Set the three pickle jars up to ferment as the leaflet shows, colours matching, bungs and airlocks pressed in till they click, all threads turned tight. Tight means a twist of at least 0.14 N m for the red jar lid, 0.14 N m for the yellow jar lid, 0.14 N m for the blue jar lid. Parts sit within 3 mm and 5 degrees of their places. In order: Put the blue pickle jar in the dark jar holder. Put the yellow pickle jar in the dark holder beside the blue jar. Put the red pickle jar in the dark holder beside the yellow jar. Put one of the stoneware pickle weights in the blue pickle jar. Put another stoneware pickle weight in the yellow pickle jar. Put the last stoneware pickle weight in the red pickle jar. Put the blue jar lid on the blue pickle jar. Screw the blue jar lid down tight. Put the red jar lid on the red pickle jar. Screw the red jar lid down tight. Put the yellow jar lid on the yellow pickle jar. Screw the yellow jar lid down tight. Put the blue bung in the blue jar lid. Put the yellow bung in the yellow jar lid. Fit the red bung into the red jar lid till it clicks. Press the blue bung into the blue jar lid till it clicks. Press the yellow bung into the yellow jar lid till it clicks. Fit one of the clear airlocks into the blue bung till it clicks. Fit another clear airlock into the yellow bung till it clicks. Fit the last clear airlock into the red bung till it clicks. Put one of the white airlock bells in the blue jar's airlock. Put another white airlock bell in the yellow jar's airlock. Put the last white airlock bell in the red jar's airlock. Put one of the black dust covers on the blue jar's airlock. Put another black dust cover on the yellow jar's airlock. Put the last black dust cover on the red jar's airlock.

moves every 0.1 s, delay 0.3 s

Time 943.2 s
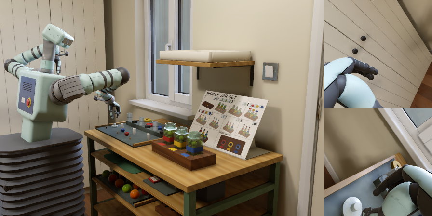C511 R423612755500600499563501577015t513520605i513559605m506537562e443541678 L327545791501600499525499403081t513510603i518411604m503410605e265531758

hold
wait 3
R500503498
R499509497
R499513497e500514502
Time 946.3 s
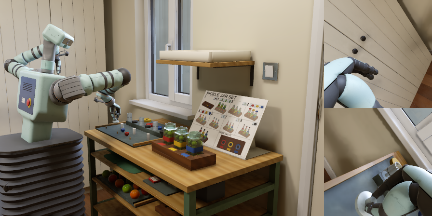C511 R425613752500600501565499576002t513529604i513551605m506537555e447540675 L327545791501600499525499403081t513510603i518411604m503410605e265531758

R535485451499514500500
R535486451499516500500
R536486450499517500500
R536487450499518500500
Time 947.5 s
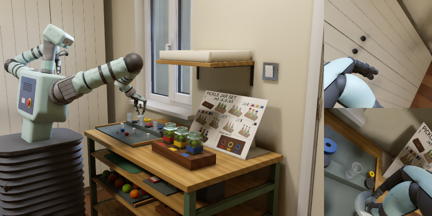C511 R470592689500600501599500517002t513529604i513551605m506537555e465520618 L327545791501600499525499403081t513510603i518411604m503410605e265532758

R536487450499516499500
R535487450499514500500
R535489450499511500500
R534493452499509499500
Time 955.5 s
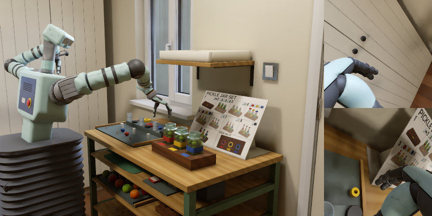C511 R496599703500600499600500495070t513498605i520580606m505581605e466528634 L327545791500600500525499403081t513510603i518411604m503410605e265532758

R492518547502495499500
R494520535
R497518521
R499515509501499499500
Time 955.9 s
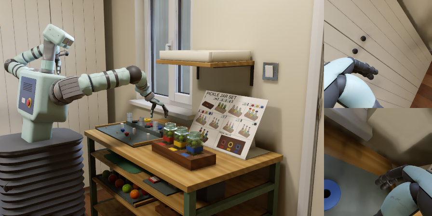C511 R492606730499600499600501507070t513498605i520580606m505581605e460538658 L327545791500600500525499403081t513510603i518411604m503410605e265532758

R500508501
hold
hold
R500498499
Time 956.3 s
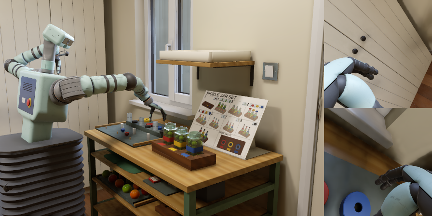C511 R490615741499600499600501509070t513498605i520580606m505581605e453547668 L327545791501600499525499403081t513510603i518411604m503410605e265532758

hold
R500500499
R500504498
R499509498
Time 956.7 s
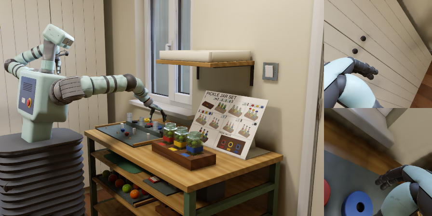C511 R490616741500600500600500510070t513498605i520580606m505581605e453548668 L327545791501600500525499403081t513510603i518411604m503410605e265532758

R499515498
R499518498
R500515498
R500510498t500502500i500499500m500497500
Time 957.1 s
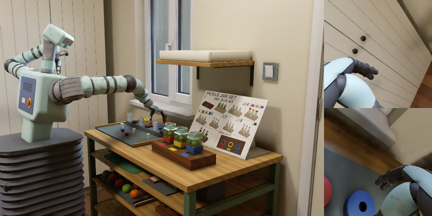C511 R490618741500600500600500510070t513498605i520580606m505581605e453549669 L327545791501600499525499403081t513510603i518411604m503410605e265532758

R499505498t500507500i500493500m500492500
Rt500511500i500490500m500488500
Rt500510500i500490500m500495500
Rt500503500i500497500m500495500
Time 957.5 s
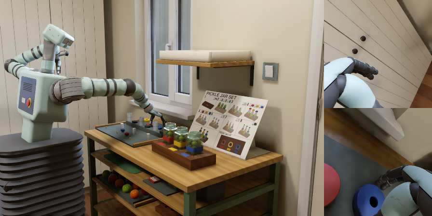C511 R490625741500600500600500510069t513498605i520580606m505580605e452554670 L327545791501600499525499403081t513510603i518411604m503410605e265532758

Rt500503500i500500499m500497500
Rt501514499i499495500m500492499
Rt501525497i499489500m500488498
Rt501528495i499488499m500487497
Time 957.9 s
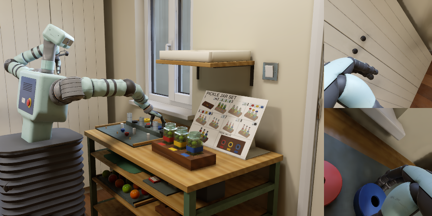C511 R490626741500600500600500510054t513505605i520572606m505572605e452555670 L327545791501600499525499403081t513510603i518411604m503410605e265532758

Rt501528495i499485499m500484497
Ri499485498
hold
Rt502528495
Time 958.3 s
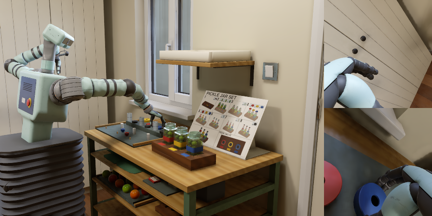C511 R490626741500600500600500510051t513508605i520572606m505571605e452555670 L327545791501600499525499403081t513510603i518411604m503410605e265532758

hold
hold
R500498498
hold
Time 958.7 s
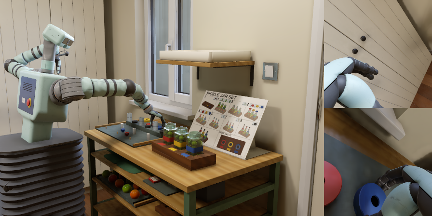C511 R490626741500600500600500510051t513507605i520571605m505570605e452555670 L327545791501600499525499403081t513510603i518411604m503410605e265532758

R500498498
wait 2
R500490498
R500480497
R501469493
R503461485
R508457472
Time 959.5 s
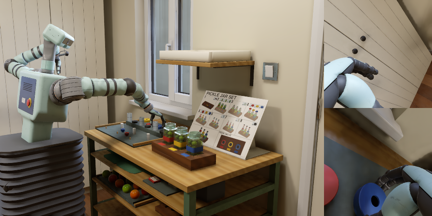C511 R490623741500600500600500510051t513507605i520571605m505570605e453553669 L327545791500600499525499403081t513510603i518411604m503410605e265532758

R512458458
R515466447500501501500e521472452
R517475441e519481446
R519482438499501501500
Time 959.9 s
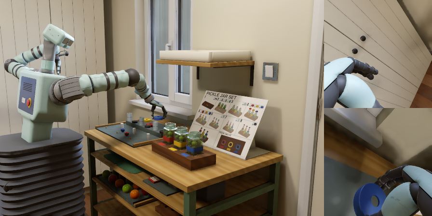C511 R493607732501600500600499510051t513507605i520571605m505570605e458540661 L327545791501600499525499403081t513510603i518411604m503410605e265532758

R519486437
R518488437499502501500
R519488437
R519488436
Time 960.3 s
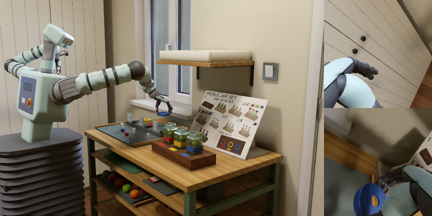C511 R500597706500600501600499509051t513507605i520571605m505570605e466530636 L327545791501600499525499403081t513510603i518411604m503410605e265532758

R518488436499501500500
R518488437499502500500
R519488438
R519488438500501501500
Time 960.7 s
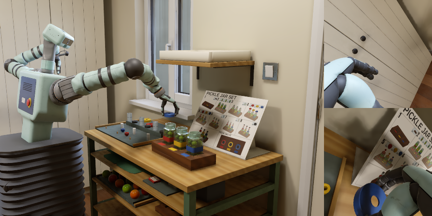C511 R509592679500600501600500507051t513507605i520571605m505570605e466526610 L327545791501600499525499403081t513510603i518411604m503410605e265532758

R518488438
R517488438499502500500
R518488438
R518488439500501500500
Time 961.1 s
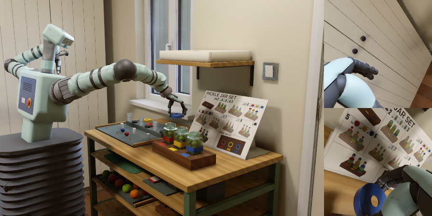C511 R517587651500600501600500506051t513507605i520571605m505570605e459526588 L327545791501600499525499403081t513510603i518411604m503410605e265532758

R518489439
R518493439
R517498441t503528495i499487499
R514507451
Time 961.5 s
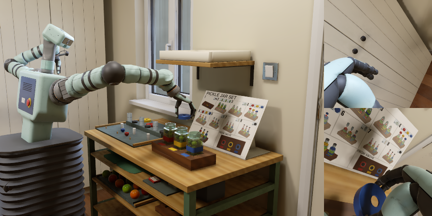C511 R525582623500600501600500504051t513507605i520571605m505570605e449527572 L327545791501600500525499403081t513510603i518411604m503410605e265531758

R510515463
R505517479
R501516492
R500509497
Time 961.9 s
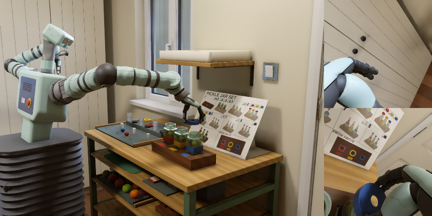C511 R532584600500600501600500504051t514507605i520571605m505570605e443529566 L327545791500600500525499403081t513510603i518411604m503410605e265531758

R499501500500501500500
hold
hold
hold
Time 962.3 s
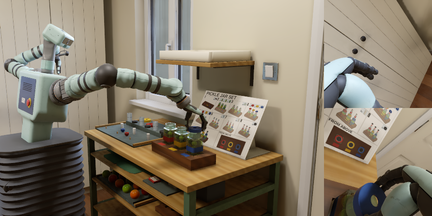C511 R534590596500600500600500504051t514507605i520571606m505570605e444529566 L327545791500600500525499403081t513510603i518411604m503410605e265531758

hold
hold
R499498501
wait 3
R499499499
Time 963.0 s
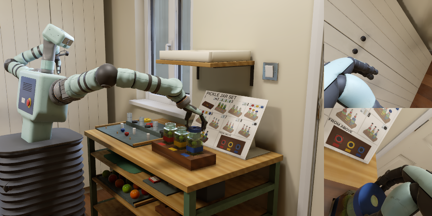C511 R533590596500600500600500503051t514507605i520571606m505570605e444529566 L327545791500600500525499403081t513510603i518411604m503410605e265531758

R499500499
R499502499t500528495
R499503500
R499503500
R499503500
hold
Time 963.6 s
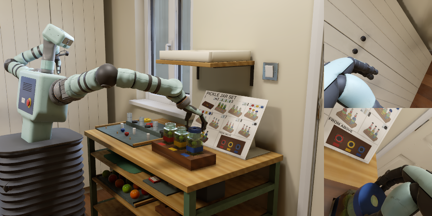C511 R533591596500600500600500503051t514507605i520571606m505570605e444529566 L327545791500600500525499403081t513510603i518411604m503410605e265531758

hold
hold
R499500500
R499502500500503500500
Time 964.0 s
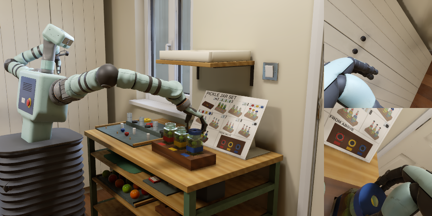C511 R533593596500600500600500503051t513507605i520571606m505571606e444530567 L327545791500600500525499403081t513510603i518411604m503410605e265531758

R499501500500522500500
R499500499500541500500t503527495m500485496
R499500500499549500500
R500500500499551500500
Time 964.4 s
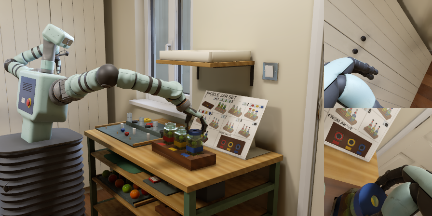C511 R533593596500600500600500496051t512507605i521571605m505571605e445530567 L327545791500600500525499403081t513510603i518411604m503410605e265531758

R500499500500552500500
R499499500499551500500e527503539
R499499500499551500500
R500499500499551500500t503527496i498488499m499487497
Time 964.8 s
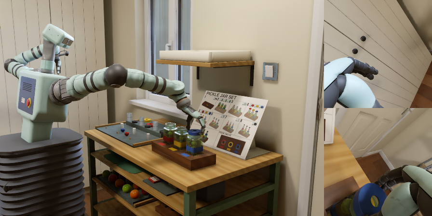C511 R534594596500600501571500430051t513507605i521570606m506570605e452530574 L327545791500600500525499403081t513510603i518411604m503410605e265531758

R500499500499551500500
R499499500499548500500
R499499501500529500500
hold
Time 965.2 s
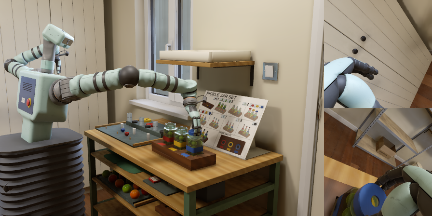C511 R534594595500600500501500400051t513507605i520570606m505570605e463533592 L327545791500600500525500403081t513510603i518411604m503410605e265531758

R498498500500502500500
Rt503525496
Rt503524496i499488499
Rt502518498i499491499m500490498
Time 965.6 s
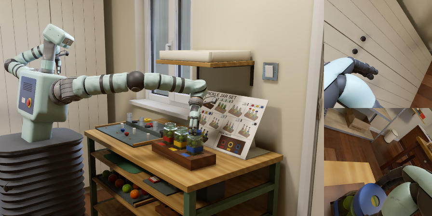C511 R534594596500600500466500406051t513507605i520571606m505571605e469539606 L327545791500600500525499403081t513510603i518411604m503410605e265531758

Rt500506500i500497500m500497500
Rt500499500i500501500m500501500
Rt500499500i500501500m500501500
R499498499500496500500t500498500i500501500m500501500
R499498499500478500500t500498500i500502500m500502500
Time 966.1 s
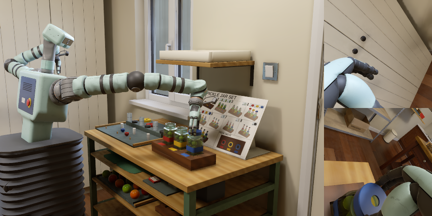C511 R534594596500600500465500406053t513506605i520572605m505572605e469539607 L327545791500600500525499403081t513510603i518411604m503410605e265531758

R498498499500459500500t500494500i500505500m500505500
R498498499501451500500t500496500i500504500
R498498500501449500500t500498500i500501500m501502500
R498499500501449500500t500501500
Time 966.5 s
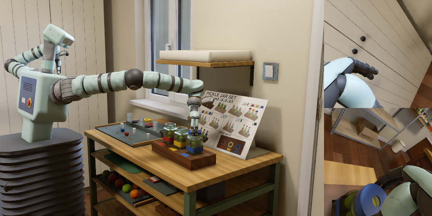C511 R534594596499600499488499401058t513504605i520574605m505574605e467536602 L327545791500600499525499403081t513510603i518411604m503410605e265531758

R499499500501449500500
R499499499501449500500
R499499499501449500500
R499499499501450500500
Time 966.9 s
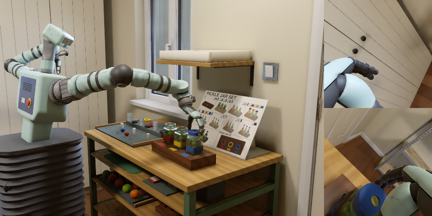C511 R533594596500600500562500422063t513501605i520577605m505577605e457531581 L327545791500600500525499403081t513510603i518411604m503410605e265531758

R499498498501453500500t500502500i500498500m500497500
R500497498501470500500t500507500i500496500m500495500
R500498498t500504500i500496500m500495500
Rt499504500i500496500m500495500
